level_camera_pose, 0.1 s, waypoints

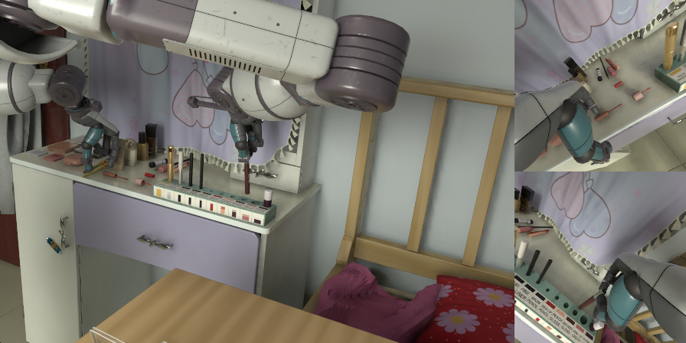R 12 406 1261, 16 98 8, 32 -13 94, 0, tips 24 44 133, 27 71 135, 9 56 79. L -410 503 1412, -5 99 -11, -43 -12 -89, 44, tips 21 -14 150, 21 -102 151, 8 -54 93. Base. Camera 551, 3 33 94, 100 -8 0
R503601565516598508532487594000t500500500i500500500m500500500 L398626603495599489457488411044t500500500i500500500m500500500 B500500500

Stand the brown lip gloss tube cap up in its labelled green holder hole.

R503603565516598508532487594001t501504498i501495498m500500499 L398626603496599490456489411044t500501500 B500499500
